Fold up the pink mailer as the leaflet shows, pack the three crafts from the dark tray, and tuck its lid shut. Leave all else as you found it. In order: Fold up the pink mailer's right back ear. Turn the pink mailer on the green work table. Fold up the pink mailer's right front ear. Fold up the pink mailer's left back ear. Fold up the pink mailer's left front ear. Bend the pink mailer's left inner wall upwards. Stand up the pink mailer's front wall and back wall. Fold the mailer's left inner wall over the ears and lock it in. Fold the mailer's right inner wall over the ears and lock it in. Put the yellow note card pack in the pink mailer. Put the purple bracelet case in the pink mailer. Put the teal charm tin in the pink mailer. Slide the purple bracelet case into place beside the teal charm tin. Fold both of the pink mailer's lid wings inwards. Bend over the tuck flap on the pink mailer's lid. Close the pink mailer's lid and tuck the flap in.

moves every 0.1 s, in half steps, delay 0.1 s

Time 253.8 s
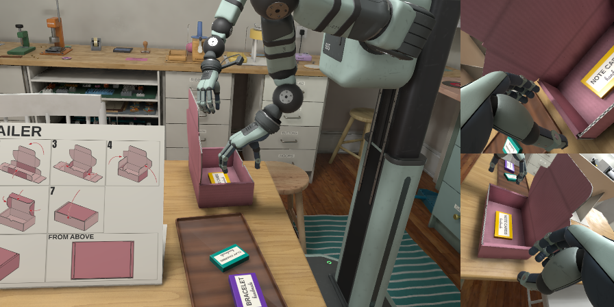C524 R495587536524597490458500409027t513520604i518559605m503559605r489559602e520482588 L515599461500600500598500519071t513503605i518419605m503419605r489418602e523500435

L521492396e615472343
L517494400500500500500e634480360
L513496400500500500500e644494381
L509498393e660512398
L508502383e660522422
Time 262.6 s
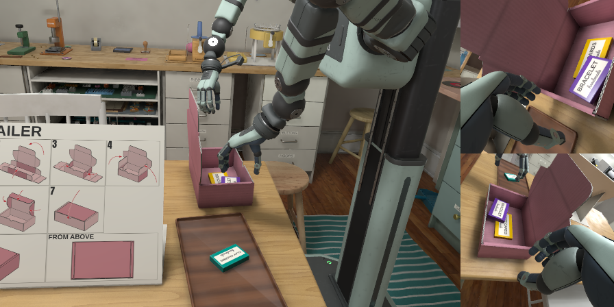C524 R495587536524597490458500409027t513520604i518559605m503559605r489559602e520482588 L514598455501600499596499472062t512498605i518423605m503424605r489423602e541492409

L501506377500544502500
L495514376500544502500
L488520381500544500500
L482534387500544500500
L481556403500544500500
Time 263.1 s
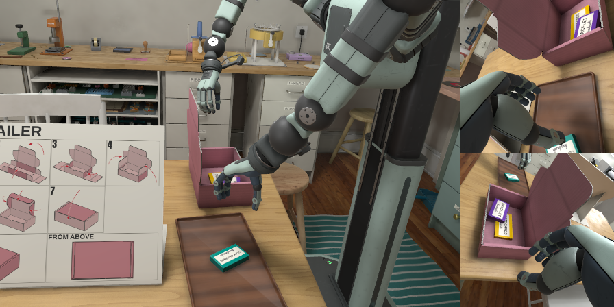C524 R495587536523597490458500409027t513520604i518559605m503559605r489559602e520482588 L513601423499600500578500438062t512498605i518423605m503424605r489423602e563492393

L481564425500538500500
L491540461500522500500
L497512488498508500500
L502498502
hold
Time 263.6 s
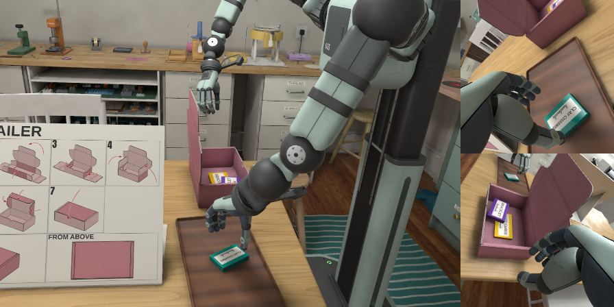C524 R495587536524597490458501409027t513520604i518559605m503559605r489559602e520482588 L509612410500600500562500422062t512498605i518423605m503424605r489423602e558503393

hold
L504530504i500501500
L507558505t500499500
L507564505
L504548504
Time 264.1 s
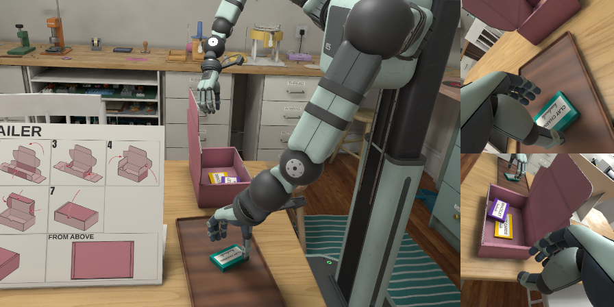C524 R495587536524597490458501409027t513520604i518559605m503559605r489559602e520482588 L510619410500600499563500422061t512498605i518424605m503424605r489423602e556508393

L502526504
hold
hold
hold
Lt500497500i500504500m500504500r500503500
Lt500494500i500508500m500507500r500506500
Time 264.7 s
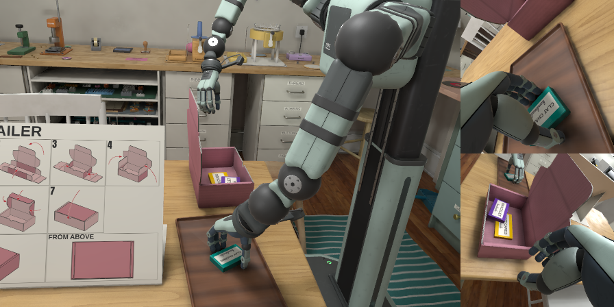C524 R495587536524597490458501409027t513520604i518559605m503559605r489559602e520482588 L510625411500600499563500422061t512497605i518424605m503424605r489423602e554514394

Lt500491500i500510500m500510500r500509500
Lt500489500i500511500m500511500r500511500
Lt500489500i500511500m500511500r500511500
Lt500501500i501500500m500499500r500505500
Lt500495500i500501500m500499500r500501500
